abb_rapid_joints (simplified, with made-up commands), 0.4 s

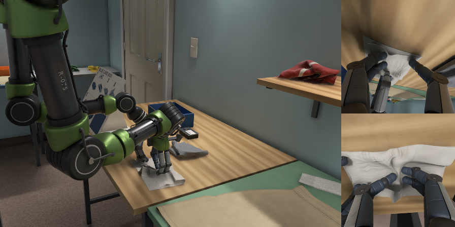R joints -22 3 94 37 -81 112, 451 -2 14, 0 0 -100, -2 -100 0, 10, tips 0 -12 139, 12 15 143, -12 16 143. L joints -9 -10 106 6 -54 -152, 464 94 20, 2 -42 -91, 98 20 -7, 46, tips 0 32 145, 12 -31 146, -12 -31 147. Torso joints 648. Base. Camera 22 -824 537, 47 82 -32, 87 -49 3
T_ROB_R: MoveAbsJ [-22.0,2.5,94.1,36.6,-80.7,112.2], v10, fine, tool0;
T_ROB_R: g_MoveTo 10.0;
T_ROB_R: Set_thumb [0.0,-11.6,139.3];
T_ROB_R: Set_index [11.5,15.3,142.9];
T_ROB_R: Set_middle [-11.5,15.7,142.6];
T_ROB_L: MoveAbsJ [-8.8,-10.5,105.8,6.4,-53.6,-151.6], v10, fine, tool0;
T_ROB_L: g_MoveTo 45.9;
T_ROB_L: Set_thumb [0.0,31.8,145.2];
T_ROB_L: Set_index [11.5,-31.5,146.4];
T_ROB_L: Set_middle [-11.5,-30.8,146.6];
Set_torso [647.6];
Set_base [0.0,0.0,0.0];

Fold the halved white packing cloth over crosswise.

T_ROB_R: MoveAbsJ [-22.6,3.0,93.4,36.5,-80.2,112.6], v20, fine, tool0;
T_ROB_R: g_MoveTo 32.0;
T_ROB_R: Set_thumb [0.0,-26.0,144.9];
T_ROB_R: Set_index [11.5,23.5,147.0];
T_ROB_R: Set_middle [-11.5,23.0,146.7];
T_ROB_L: MoveAbsJ [-8.8,-10.4,105.4,6.4,-53.6,-151.7], v10, fine, tool0;
T_ROB_L: g_MoveTo 48.1;
T_ROB_L: Set_thumb [0.0,33.5,146.2];
T_ROB_L: Set_index [11.5,-32.6,146.5];
T_ROB_L: Set_middle [-11.5,-30.3,146.6];
Set_base [0.2,0.2,0.0];
